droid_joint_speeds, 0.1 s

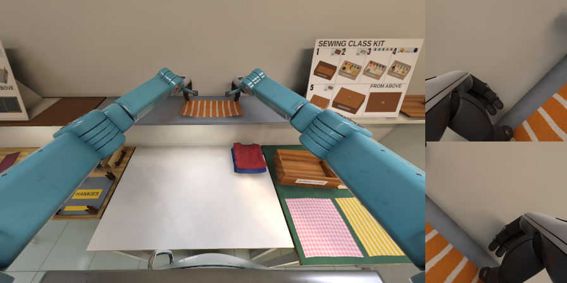R joints 79 8 -67 42 32 -41 40, 752 -110 1218, 40 4 -92, 91 8 40, 29, tips 15 25 124, 21 69 126, 4 69 125. L joints 78 8 -65 41 32 -41 38, 755 118 1220, 40 -4 -91, -91 8 -40, 30, tips 15 -24 124, 21 -69 125, 4 -69 125. Torso joints 501. Base. Head 0 46. Camera 102 0 1560, 70 0 -72, 0 -100 0

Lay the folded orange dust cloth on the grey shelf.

[0.07, 0.04, 0.04, 0.10, 0.05, -0.13, -0.04, 0.70, 0.000, 0.000, 0.000, 0.000, 0.000, 0.000, 0.000, 0.000, 0.000, 0.07, 0.04, 0.04, 0.11, 0.05, -0.13, -0.04, 0.69, 0.000, 0.000, 0.000, 0.000, 0.000, 0.000, 0.000, 0.000, 0.000, 0.000, 0.000, 0.000, 0.00, 0.00, 0.00]
